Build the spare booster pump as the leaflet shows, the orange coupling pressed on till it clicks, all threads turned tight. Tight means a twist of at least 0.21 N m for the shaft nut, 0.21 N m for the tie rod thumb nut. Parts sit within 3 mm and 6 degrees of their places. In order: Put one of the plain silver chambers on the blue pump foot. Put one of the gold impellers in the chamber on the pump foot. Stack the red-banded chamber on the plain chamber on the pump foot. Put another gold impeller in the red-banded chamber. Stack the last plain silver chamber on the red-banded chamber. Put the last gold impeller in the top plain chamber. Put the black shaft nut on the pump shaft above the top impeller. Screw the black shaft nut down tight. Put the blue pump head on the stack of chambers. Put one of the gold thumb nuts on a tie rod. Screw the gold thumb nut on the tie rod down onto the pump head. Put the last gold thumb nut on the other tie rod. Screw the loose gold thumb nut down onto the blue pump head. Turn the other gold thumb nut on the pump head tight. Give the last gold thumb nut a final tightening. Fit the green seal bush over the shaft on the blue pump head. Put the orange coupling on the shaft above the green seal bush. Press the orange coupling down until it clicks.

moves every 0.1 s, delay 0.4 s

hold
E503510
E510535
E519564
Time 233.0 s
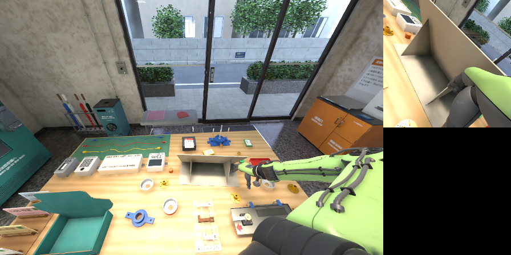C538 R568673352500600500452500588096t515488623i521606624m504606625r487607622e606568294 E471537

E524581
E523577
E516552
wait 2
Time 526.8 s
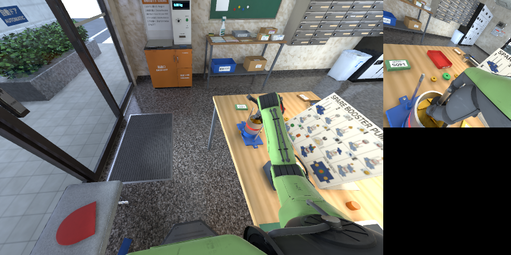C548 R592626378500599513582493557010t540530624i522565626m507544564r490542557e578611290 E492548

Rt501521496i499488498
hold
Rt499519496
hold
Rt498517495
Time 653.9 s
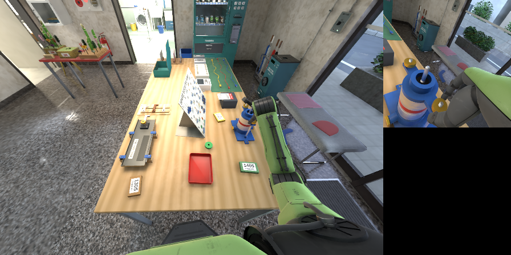C548 R583625370496599516584495554031t528513624i524574627m506543574r490540566e577616285 E492548

hold
R499500500
hold
Rt500501500
hold
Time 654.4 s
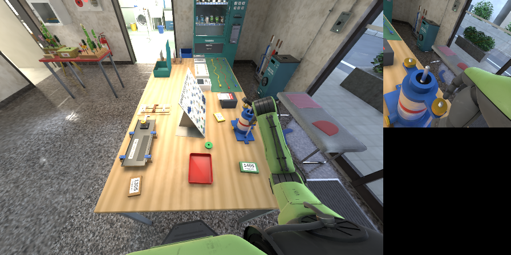C548 R583625370496599516584495554024t523519624i521573626m506543574r490540566e577616285 E492548

Rt503507500i500493499
Rt507511500i500489500
Rt507510500
Ri500494500
Rt506510498i499490498
Rt507514497i499489498
Rt507517496
Rt503520494
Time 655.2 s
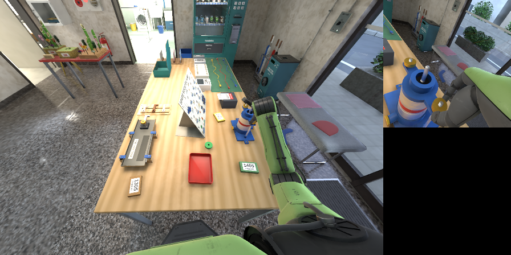C548 R583625370496599516584495554013t528526625i521566626m506543574r490540566e577616285 E492548

Rt502522492
hold
hold
hold
R501500502
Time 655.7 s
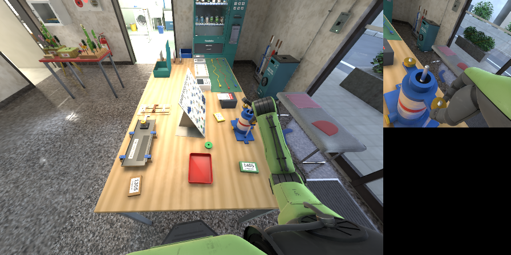C548 R583625369496599516584495554010t531529625i520566627m506543574r490540566e577616285 E492548

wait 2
Rt504509499i500488498
Rt504513498i500487497
Rt501518497
Rt500525494
Rt500530490
Rt500533488
R501502502
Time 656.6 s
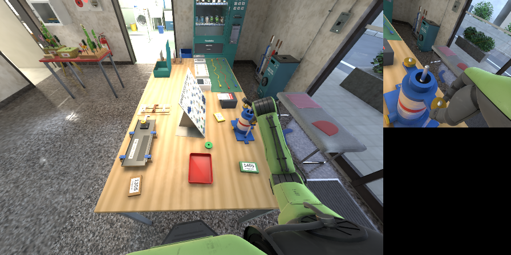C548 R583625369496599516584495554011t533528626i521565627m506543574r490540566e577616285 E492548

hold
hold
Rt505492499i500502500
Rt515478495i500503500
Rt520480493i500503500
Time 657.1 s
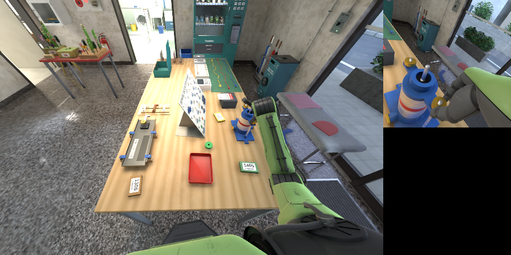C548 R583625369496599516584495554009t532532626i520568628m506543574r490540566e578616285 E492548

Rt514483493
Rt496498500i500501499
Rt487506504
Rt487509504i501501498
Rt492507502
Rt496504501
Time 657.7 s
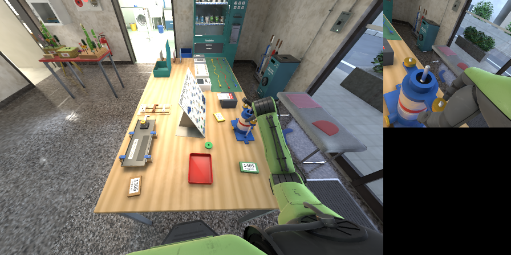C548 R583626369496599516584495554032t549510619i520571627m506543574r490540566e577616285 E492548

Ri500501500
hold
hold
Rt503507500i500493500
Rt502515500i500490501
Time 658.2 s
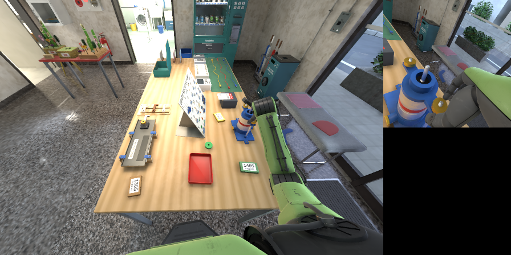C548 R583626369496599516584495554023t535520624i521572625m506543574r490540566e577616285 E492548

Ri500490501
Ri500489500
R500500500t500513498i500487498
Rt498518495i499484496
Rt497523493i499485496
Rt500524491
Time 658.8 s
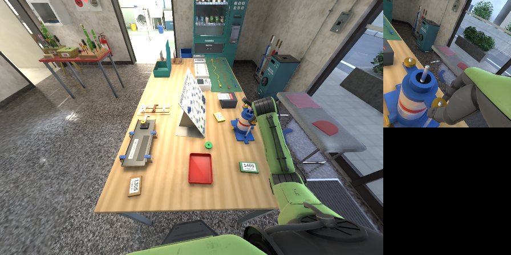C548 R583625369496599516584495554011t537528625i521566628m506543574r490540566e578616285 E492548

Rt499526490
Rt499527490
hold
hold
Rt492483500i500505500
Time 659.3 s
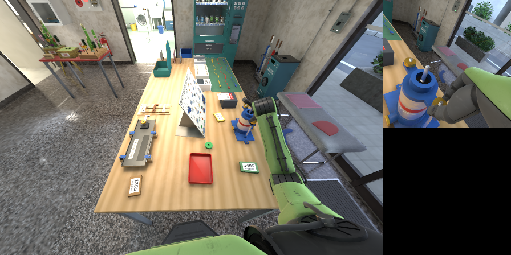C548 R583625369496599516584495554007t540532623i522566628m506543574r490540566e578616285 E492548

Rt486478499i500509499
Rt483479499i500510499
Rt491487499i500506499
Rt501499501i500500499
Rt505505502i500497499
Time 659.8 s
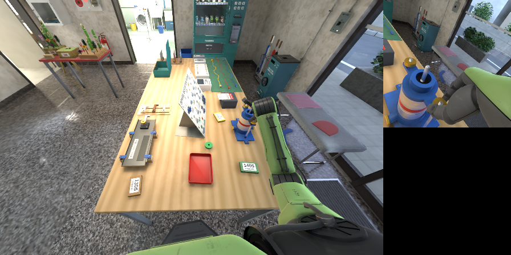C548 R583626369496599516584495554018t535523623i522569628m506543574r490540566e578616285 E492548

Rt504507502
hold
Rt500503500
hold
Rt500501500
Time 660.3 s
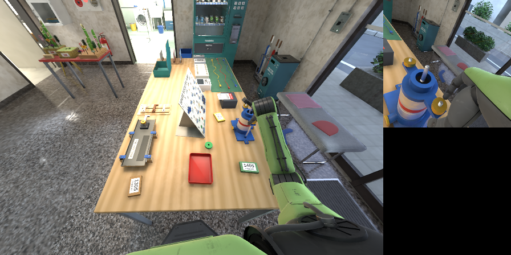C548 R583626369496599516584495553027t530516624i522573626m506543574r490540566e577616285 E492548

hold
hold
R500500499
R501500498500501500500
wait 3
Rt509513499i500489500
Rt509515499i500490500
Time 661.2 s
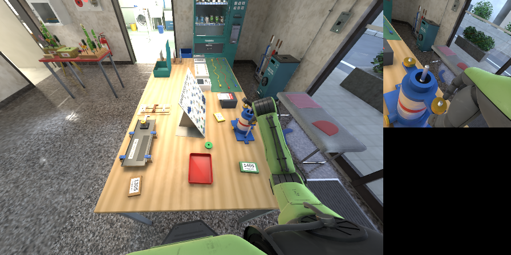C548 R583626369496599516585495553023t530519624i522572626m506543574r490540566e578616285 E492548

Ri500489500
Rt503512499i499487498
Rt503517497
Rt501523494i499485496
Rt498527491
Rt498526491
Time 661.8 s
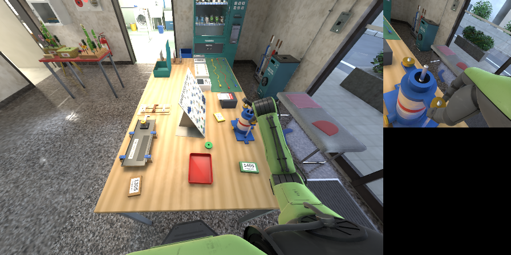C548 R583625369496599516585495553011t538528625i522565627m506543574r490540566e578616285 E492548

R500500502
hold
hold
Rt493484500i500507500
Rt489478499i500510501
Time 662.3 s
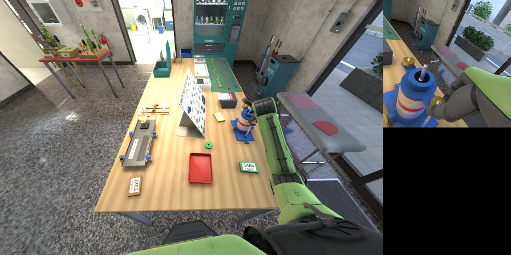C548 R583626369496599516585495553008t540531624i521565628m506543574r490540566e578616285 E492548

Rt488478498i500512500
Rt495486498i500506499
Rt500502500i500500498
Rt502508502i500497499
Rt501510502i500497499
hold
Rt500503500
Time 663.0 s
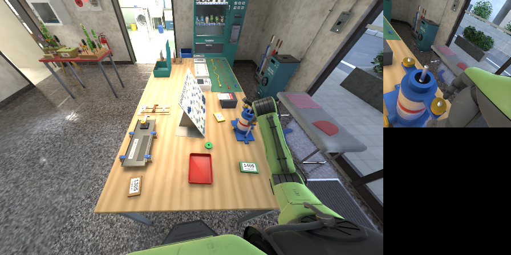C548 R583625369496599516585495553036t529508623i521575627m506543574r490540566e578616285 E492548

hold
Ri500501500
hold
Rt503508500i500493500
Rt510515499i500490501
Ri500490501
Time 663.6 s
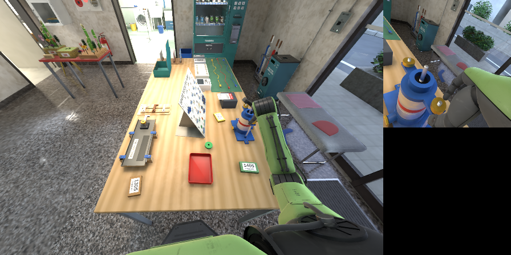C548 R583625369496599516585495553024t530519624i521573626m506543574r490540566e578616285 E492548

Rt507510498i500490499
Rt506515496i500484496
Rt503519494i500483495
Rt499524492
Rt498527491
Rt497529490
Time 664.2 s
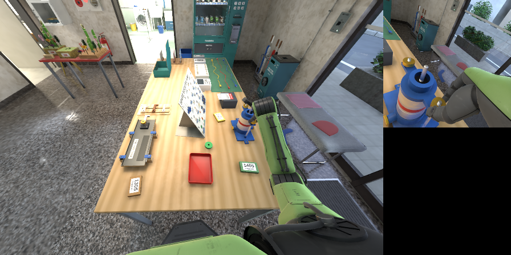C548 R583625369496599516585495553010t540529624i522564627m506543574r490540566e578616285 E492548

Rt497531489
hold
hold
hold
Rt494495501i500504500
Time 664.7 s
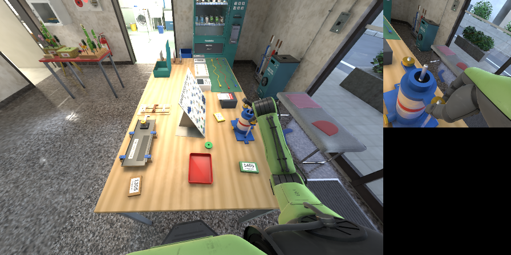C548 R583626369496599516585495553007t543532623i522564627m506543574r490540566e578616285 E492548

Rt486477500i500508500
Rt483479499i501511500
Rt487484498i501507500
Rt498496499i499501499
Rt503504501i498497499
Rt504507502i499498499
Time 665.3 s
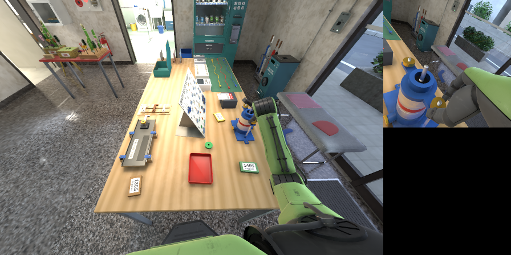C548 R583626369496599516585495553026t531516624i522572627m506543574r490540566e578616284 E492548

hold
Rt501504500i500500499
Rt500502500
hold
hold
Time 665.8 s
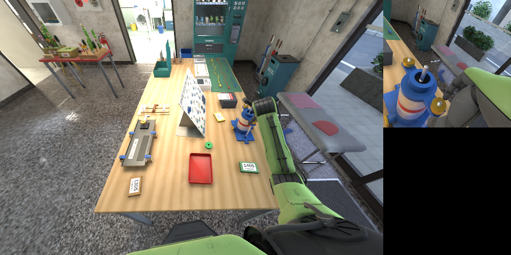C548 R583626369496599516585495553025t530517624i521572626m506543574r490540566e578616285 E492548

Rt510514499i500490501
Rt510515499
Ri500490500
Rt504511498i500489498
Rt502515497i499485497
Rt500520495
Rt499524493
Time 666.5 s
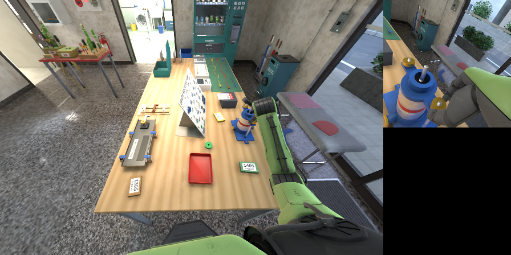C548 R583625369496599516585495553011t539528624i521565627m506543574r490540566e578616285 E492548

Rt498526491
hold
Rt499523491
hold
hold
